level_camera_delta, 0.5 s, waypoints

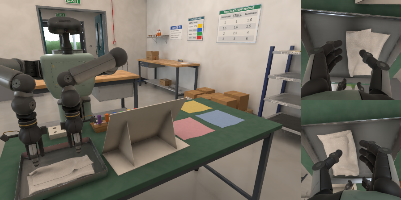R -473 457 658, 1 100 0, -51 1 86, 44, tips 0 -32 145, 23 30 147, 0 30 147, -23 30 147. L -341 460 753, 0 100 0, 50 0 -87, 44, tips 0 32 145, 23 -30 147, 0 -30 146, -23 -30 147. Base. Camera 537, 0 30 95, 100 0 0

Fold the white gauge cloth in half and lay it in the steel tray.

R504527499501500500498t500502500i500499500m500500500r500499500 L504524498500500500501t500500500i500500500m500500500r500500500 B500500500
